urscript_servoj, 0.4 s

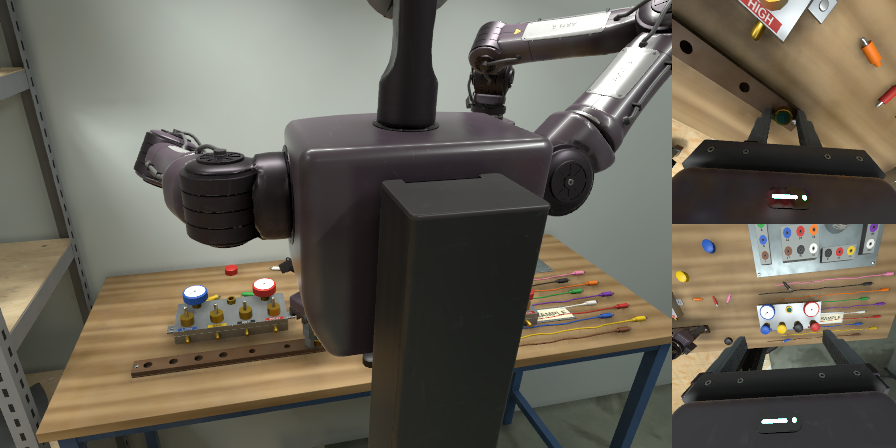R joints -12 133 25 117 -74 40 137, 405 -315 343, 0 0 -100, 0 -100 0, 110. L joints 86 24 -117 118 -65 -16 35, 314 68 29, 0 0 -100, 54 -84 1, 35. Torso joints 777. Base. Camera -478 201 673, 89 -19 -42, -21 -98 1
servoj([-0.2161, 2.3145, 0.4366, 2.0482, -1.2973, 0.6913, 2.3983]) # right
rq_move(0) # right
servoj([1.5077, 0.4111, -2.0493, 2.0570, -1.1367, -0.2867, 0.6027]) # left
rq_move(173) # left
set_torso([0.777])
set_base([0.000, 0.000, 0.0000])

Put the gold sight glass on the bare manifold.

servoj([-0.2149, 2.3141, 0.4365, 2.0491, -1.2979, 0.6914, 2.3985]) # right
servoj([1.5130, 0.4116, -2.0459, 2.0635, -1.1443, -0.2826, 0.6100]) # left
rq_move(221) # left
set_base([0.000, 0.000, 0.0004])
